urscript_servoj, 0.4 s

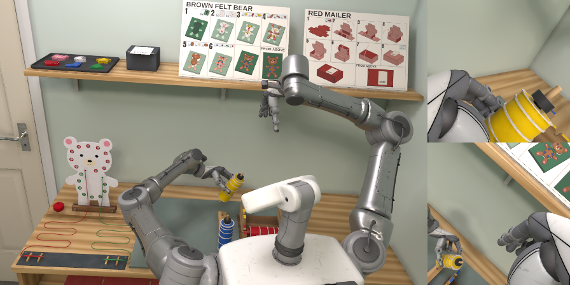R joints 123 59 -62 108 100 -102 78, 533 -90 582, 0 0 -100, 100 0 0, 104, tips 9 -10 133, 25 112 135, 6 113 135, -11 113 131. L joints 72 36 -56 71 122 -55 19, 707 -37 193, -56 -63 -53, -78 61 10, 46, tips 14 -20 134, 25 -81 135, 6 -82 136, -11 -47 60. Torso joints 653. Base. Camera -527 322 1058, 87 -19 -46, -18 -98 7
servoj([2.1486, 1.0315, -1.0810, 1.8824, 1.7373, -1.7820, 1.3637]) # right
rq_move(0) # right
set_thumb([0.009, -0.010, 0.133]) # right
set_index([0.025, 0.112, 0.135]) # right
set_middle([0.006, 0.113, 0.135]) # right
set_ring([-0.011, 0.113, 0.131]) # right
servoj([1.2651, 0.6220, -0.9786, 1.2464, 2.1311, -0.9565, 0.3374]) # left
rq_move(142) # left
set_thumb([0.014, -0.020, 0.134]) # left
set_index([0.025, -0.081, 0.135]) # left
set_middle([0.006, -0.082, 0.136]) # left
set_ring([-0.011, -0.047, 0.060]) # left
set_torso([0.653])
set_base([0.000, 0.000, 0.0000])

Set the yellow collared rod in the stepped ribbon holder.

set_middle([0.007, 0.113, 0.135]) # right
servoj([1.4500, 0.6590, -1.2260, 1.5049, 1.8302, -0.8334, 0.6841]) # left
rq_move(179) # left
set_thumb([0.013, -0.041, 0.130]) # left
set_index([0.025, -0.073, 0.134]) # left
set_middle([0.006, -0.070, 0.132]) # left
set_base([0.000, 0.000, 0.0002])
